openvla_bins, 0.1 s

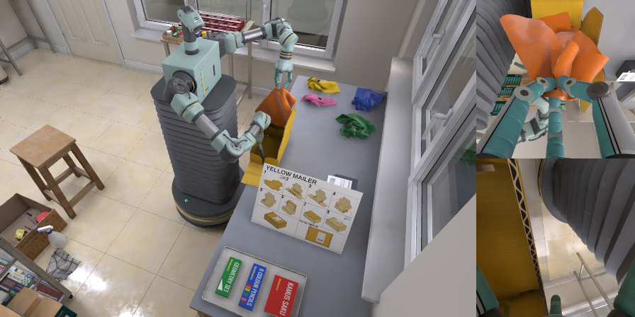R 74 -71 1754, -19 51 84, -57 -75 34, 142, tips 0 -109 127, 96 55 129, -96 56 128. L 217 -366 1594, -10 87 48, 98 1 18, 4, tips 0 11 146, 4 -5 149, -11 -8 145. Base. Camera 2036, -3 -67 -75

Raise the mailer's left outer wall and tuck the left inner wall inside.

128 128 128 128 128 128 255 128 128 128 128 128 128 128 128 128 133 119 134 132 129 126 62 128 128 128 128 128 128 128 128 128 128 128 128
